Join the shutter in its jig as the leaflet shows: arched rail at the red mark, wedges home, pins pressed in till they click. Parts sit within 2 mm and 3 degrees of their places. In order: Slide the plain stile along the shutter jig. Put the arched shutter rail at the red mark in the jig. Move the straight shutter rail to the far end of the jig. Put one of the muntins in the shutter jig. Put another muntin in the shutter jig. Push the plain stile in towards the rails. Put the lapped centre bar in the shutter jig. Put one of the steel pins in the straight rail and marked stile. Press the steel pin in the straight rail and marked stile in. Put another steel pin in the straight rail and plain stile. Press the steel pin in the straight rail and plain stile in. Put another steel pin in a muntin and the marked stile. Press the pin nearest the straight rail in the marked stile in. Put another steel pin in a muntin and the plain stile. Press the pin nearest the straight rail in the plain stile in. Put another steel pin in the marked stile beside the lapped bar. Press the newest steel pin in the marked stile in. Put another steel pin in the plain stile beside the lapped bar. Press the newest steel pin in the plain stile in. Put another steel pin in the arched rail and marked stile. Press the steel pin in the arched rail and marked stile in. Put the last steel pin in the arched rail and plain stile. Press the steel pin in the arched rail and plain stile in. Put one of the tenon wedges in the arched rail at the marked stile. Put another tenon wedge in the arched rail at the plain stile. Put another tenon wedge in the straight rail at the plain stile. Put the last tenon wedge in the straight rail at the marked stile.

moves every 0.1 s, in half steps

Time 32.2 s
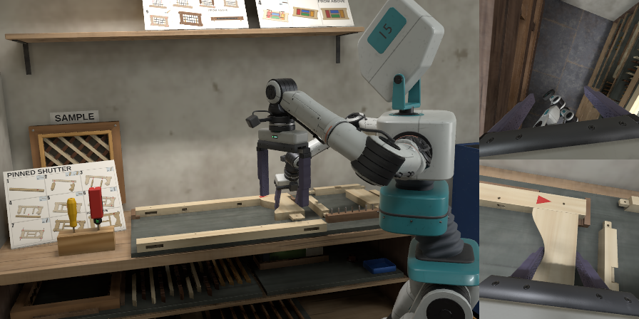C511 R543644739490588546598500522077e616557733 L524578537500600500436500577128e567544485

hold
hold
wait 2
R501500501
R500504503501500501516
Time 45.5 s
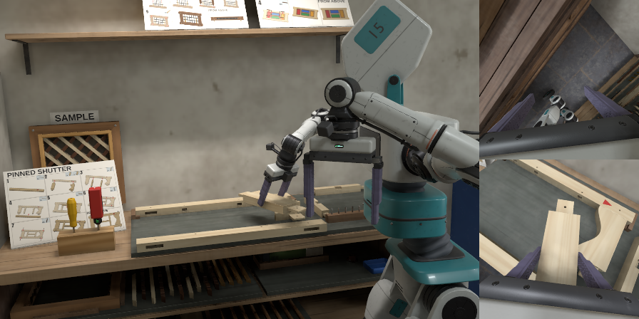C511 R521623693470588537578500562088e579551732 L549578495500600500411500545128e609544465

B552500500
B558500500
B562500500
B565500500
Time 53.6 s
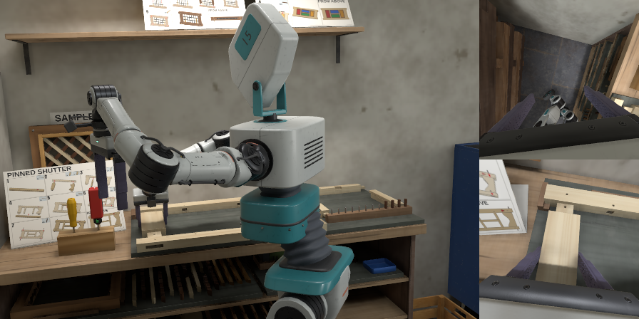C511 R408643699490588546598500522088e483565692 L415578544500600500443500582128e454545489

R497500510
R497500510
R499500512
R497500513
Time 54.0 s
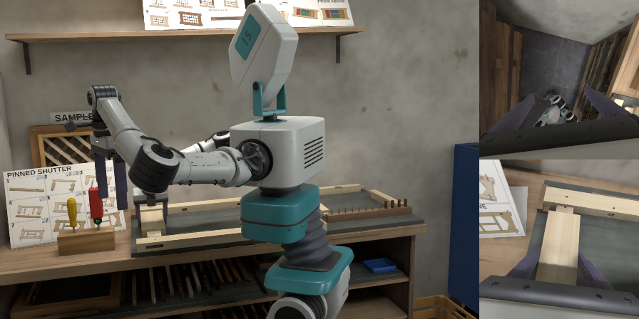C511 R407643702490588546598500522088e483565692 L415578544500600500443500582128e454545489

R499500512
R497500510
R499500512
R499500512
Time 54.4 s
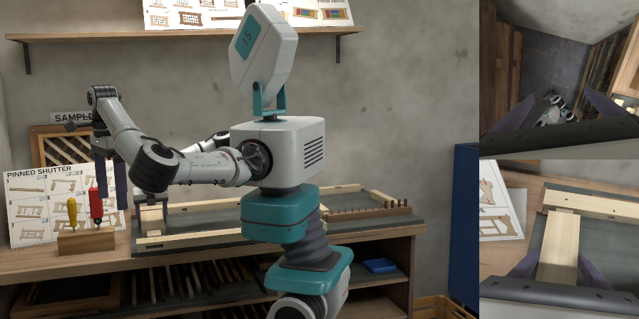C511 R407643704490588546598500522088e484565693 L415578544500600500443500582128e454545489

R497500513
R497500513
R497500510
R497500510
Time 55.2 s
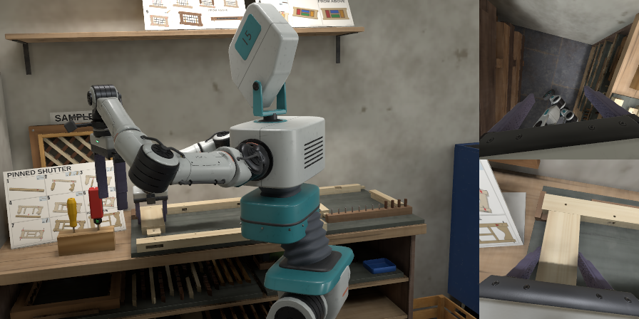C511 R406643708490588546598500522088e484565693 L415578544500600500443500582128e454545489

R497500513
R496500515
R500500500500500500500
hold
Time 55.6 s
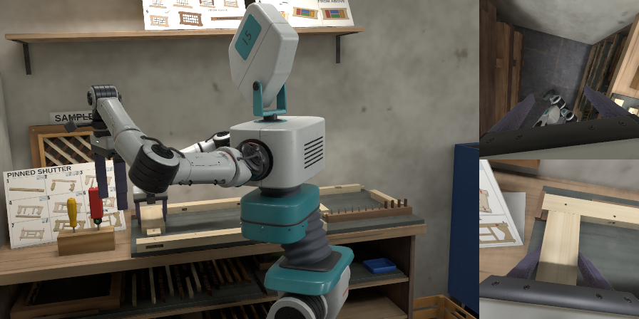C511 R406643708490588546598500522088e484565693 L415578544500600500443500582128e454545489

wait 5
R500502503500500500516
hold
hold
hold
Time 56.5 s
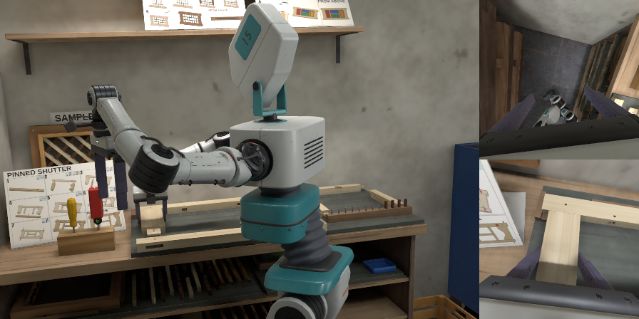C511 R406643708490588546598500522088e484565693 L415578544500600500443500582128e454545489

hold
hold
hold
hold
hold
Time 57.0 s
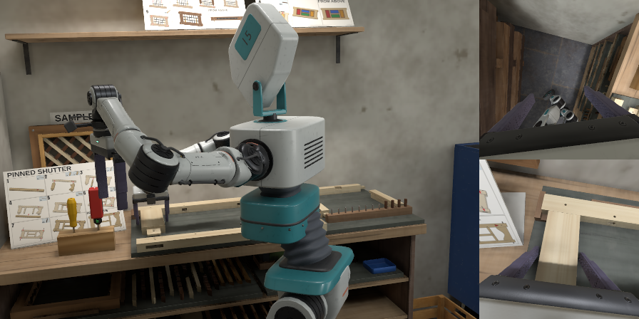C511 R406644709490588546598500522104e484565693 L415578544500600500443500582128e454545489

R498488499
R500474500
R504460501
R510454503501498498460
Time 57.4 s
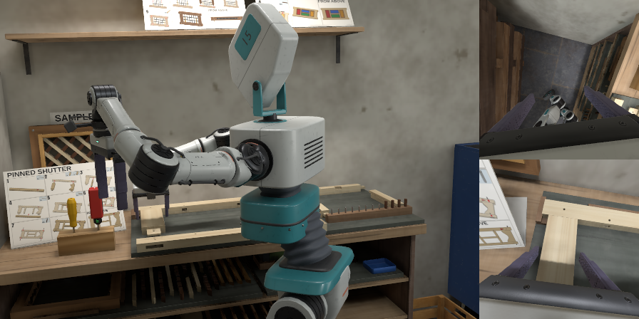C511 R406637709490588546597500522104e484562695 L415578544500600500443500582128e454545489

R535460517499492494460
R564472532496488489460
R591484545494482485460
R608492553495478484470
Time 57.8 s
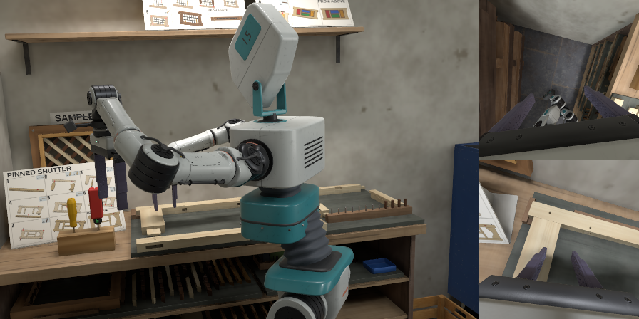C511 R422631716491590543594493533064e494556710 L415578544500600500443500582128e454545489

R617498555495478481500
R618502556493478479500
R618504556493476479500
R618502556493476482500
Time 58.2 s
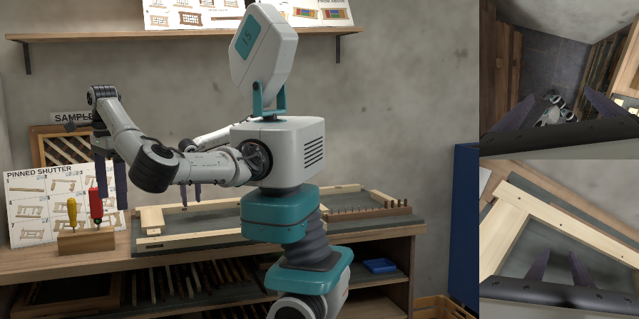C511 R447631729496592538585483550048e516553727 L415578544500600500443500582128e454545489

R617502555493476482500e608488546
R617502555492476481500
R616502557492476481500
R618502556491476483500
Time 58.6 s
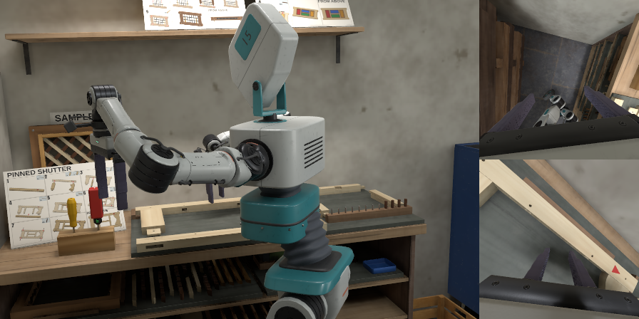C511 R473632741501595533571476566048e540552735 L415578544500600500443500582128e454545489

R618502556492476484500
R617502555492476484500
R614500555492476484500
R614500555491476485500
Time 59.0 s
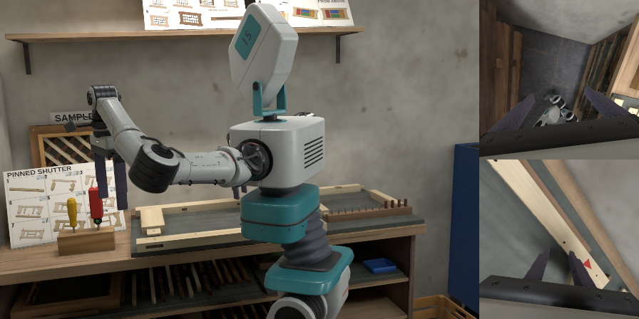C511 R498632753506596527555474580048e566555735 L415578544500600500443500582128e454545489

R617502555491476485500
R617502555491474485500
R616500557491474485500
R614500555490476487500
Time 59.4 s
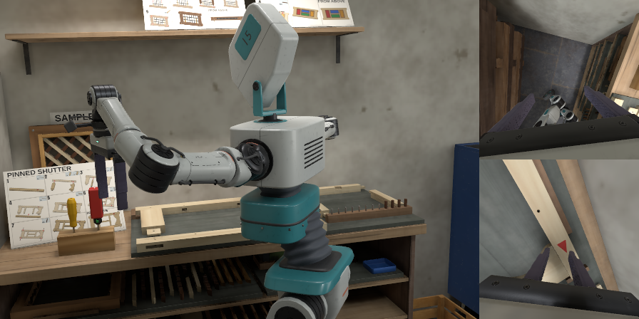C511 R524632766511597522536476590048e586558729 L415578544500600500443500582128e454545489

R615500554490476487500e560520465
R617500555490474487500e550522468
R614500555490474487500
R614500555490474487500
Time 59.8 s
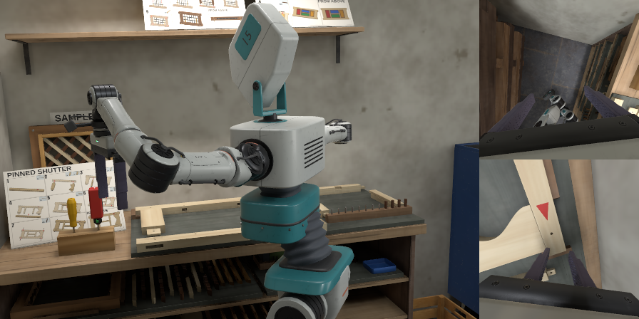C511 R550632778516597516516482597048e598562722 L415578544500600500443500582128e454545489

R617500555489474489500
R616500557489474489500
R614500555489474489500e506500495
R611500553490474490500e499502502
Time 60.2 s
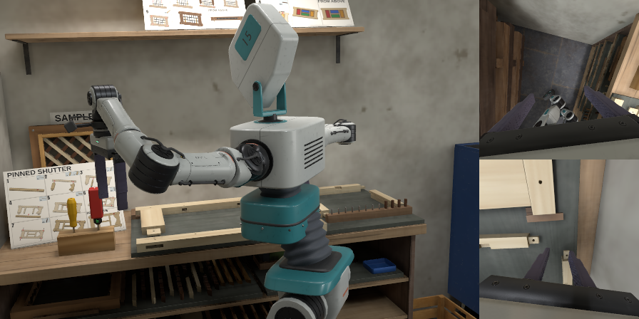C511 R575632790520597510495491599048e601563720 L415578544500600500443500582128e454545489

R602500548490476490500e490496510
R588502546491480493500e482494514
R570508537493484492500
R552510530496488495500
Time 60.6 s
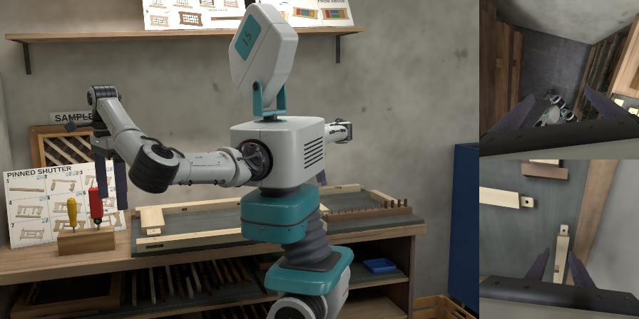C511 R593633798524597506481499598048e598562722 L415578544500600500443500582128e454545489

R532512520498492496500
R515510509500496497500
R505506504
R500502503
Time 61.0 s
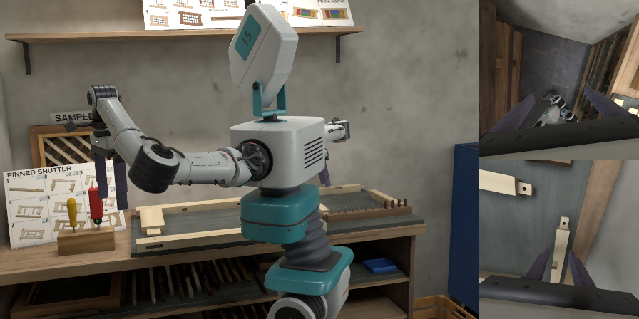C511 R597635800525597506479500598048e596561723 L415578544500600500443500582128e454545489

hold
hold
hold
R499510502500498500500
R498520503
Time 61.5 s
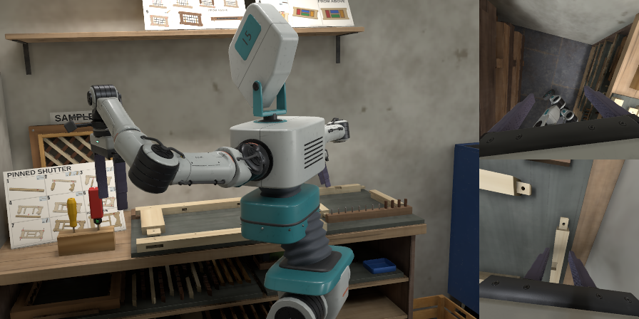C511 R597637801525597506478500598048e596561724 L415578544500600500443500582128e454545489

R498530503
R499536502
R500530500
R500520500
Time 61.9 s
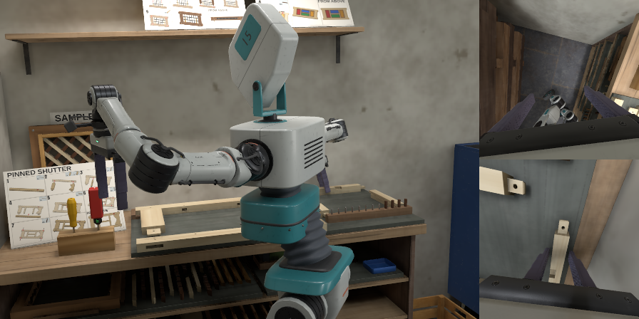C511 R596643801525597506478500598048e594561725 L415578544500600500443500582128e454545489

R500510500
hold
hold
R500500500500500500460
R500500500500500500460
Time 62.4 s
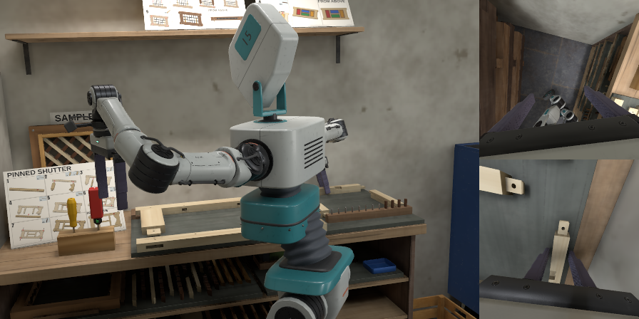C511 R596644801525597506478500598048e593561725 L415578544500600500443500582128e454545489

R500500500500500500460
R500500500500500500460
hold
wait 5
R498486499
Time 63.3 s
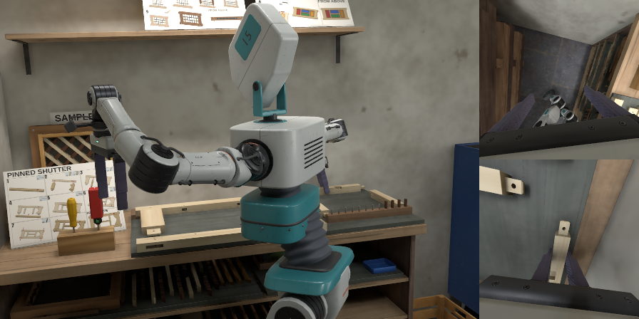C511 R596644801525597506478500598032e593561725 L415578544500600500443500582128e454545489

R495472496500502500500
R483452487499508502500
R461438475500516503500
R432448454502530504500e519510485
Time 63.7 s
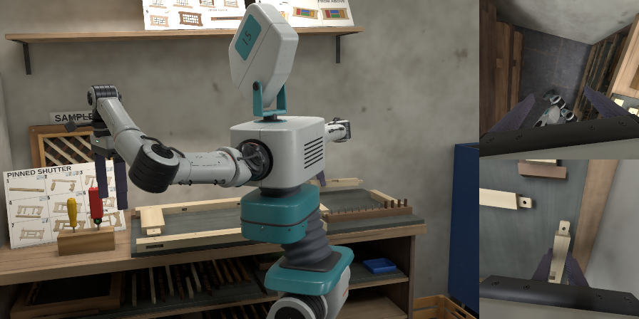C511 R590633797524597504487499599032e597561723 L415578544500600500443500582128e454545489

R408466436501544506500
R392484427501550506500
R389496421499550504500
R387500420498550506500
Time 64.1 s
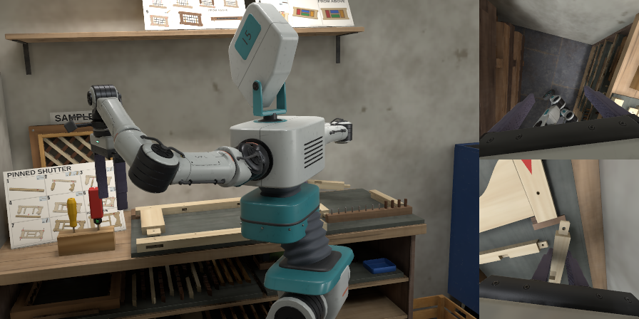C511 R567630781520598498524497597032e598562722 L415578544500600500443500582128e454545489

R388500423498552506500
R388500423498552503500
R386500422496552502500
R386500422496552502500
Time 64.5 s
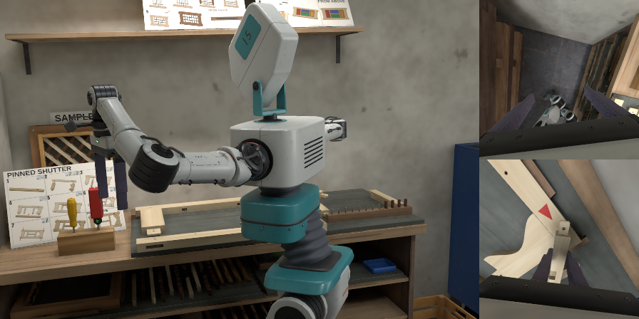C511 R543630764515598490560499580032e593560725 L415578544500600500443500582128e454545489

R386502422494550501500
R387502420494550501500
R389500421494552498500
R394502425494548498500
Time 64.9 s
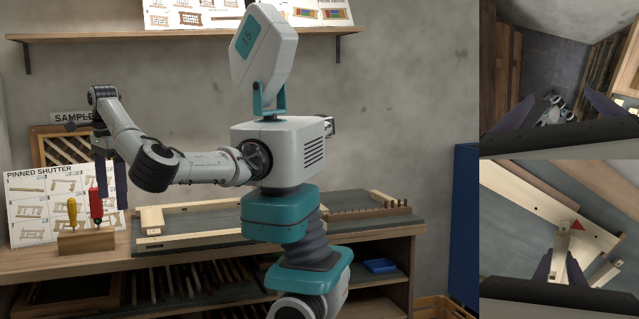C511 R519630748510598482586501552032e583558731 L415578544500600500443500582128e454545489

R403504432494544498500e438484521 Le500502500
R420510443494536498500
R436514455494528498500
R453526466494522498500
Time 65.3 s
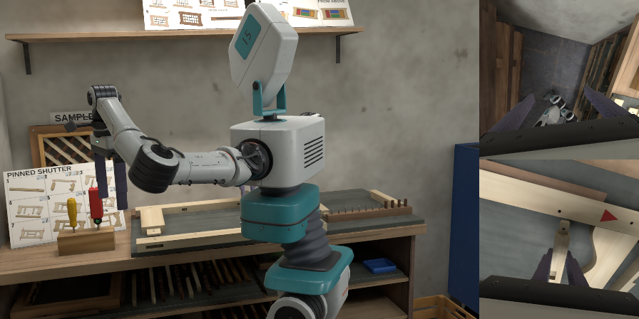C511 R502633736507597476596500529032e571555734 L415578544500600500443500582128e454545489

R466534476497516498500
R481542485498510499500
R492546494
R498538499
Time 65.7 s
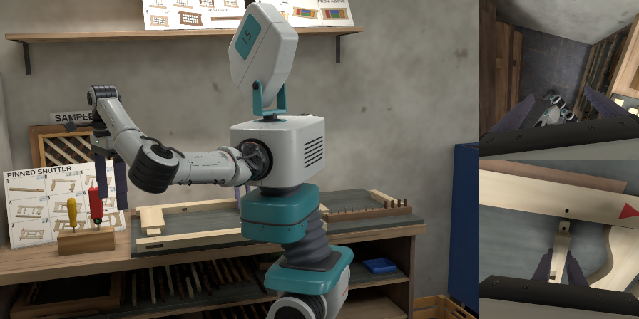C511 R499642734506597475597499523032e566556736 L415578544500600500443500582128e454545489

R500524500
R500510500
R500502500
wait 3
R500502503
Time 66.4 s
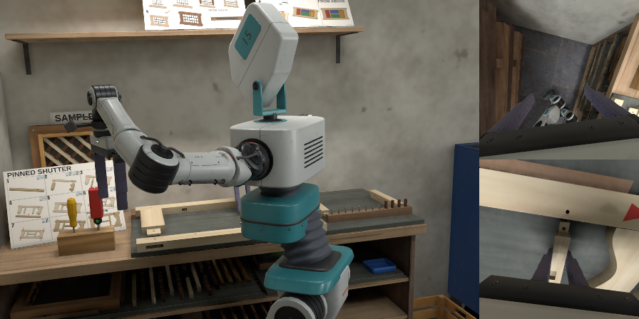C511 R499644734506597475597500523032e565557736 L415578544500600500443500582128e454545489

R499502504
R498502509
R499502512
R499500512
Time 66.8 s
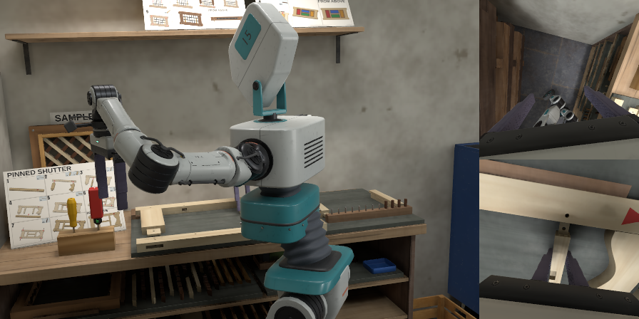C511 R498644736506597475597500523032e564557736 L415578544500600500443500582128e454545489

R499500512
R497502510
R496502512
R497502513
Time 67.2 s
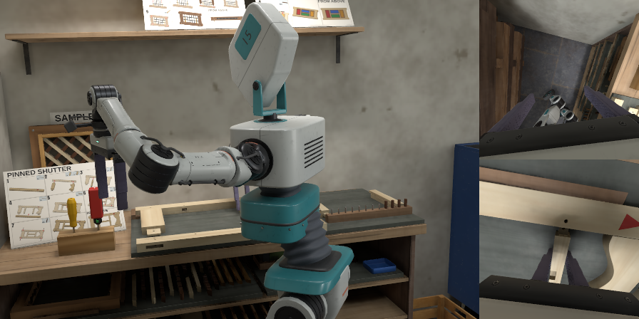C511 R498644738506597475597500523032e563557736 L415578544500600500443500582128e454545489

R497500510
R497500510
R497500510
R499502512
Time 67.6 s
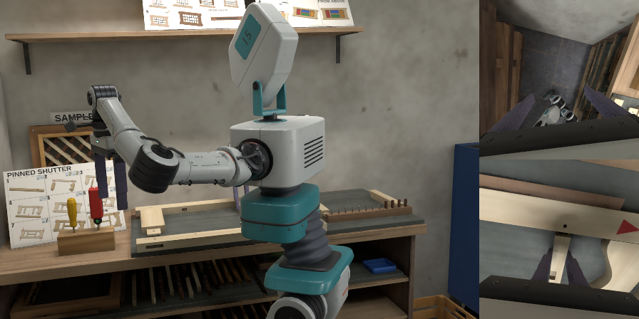C511 R497644740506597475597500523032e562557736 L415578544500600500443500582128e454545489

R497500513
R497500510
R497500510
R497500510
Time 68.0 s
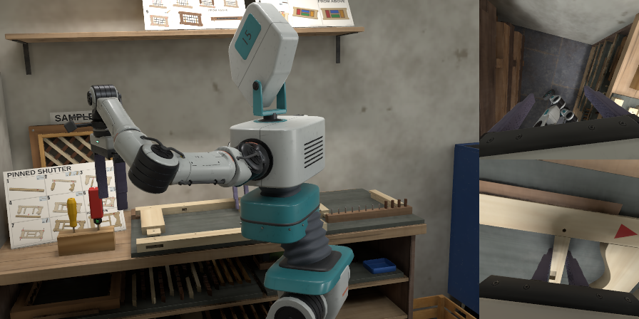C511 R497644742506597475597500523032e561557736 L415578544500600500443500582128e454545489

R497502513
R496502515
R499500502500500500500
hold
